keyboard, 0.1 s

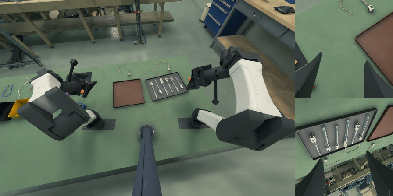R 256 465 325, -53 76 37, -81 -32 -49, 75. L -351 480 397, 31 72 62, 82 13 -56, 75. Camera 627, 0 88 48, 100 0 0

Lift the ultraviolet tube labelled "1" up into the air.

R> a4 f2 w3 q1 l1 L> d5 w1 e2 j1
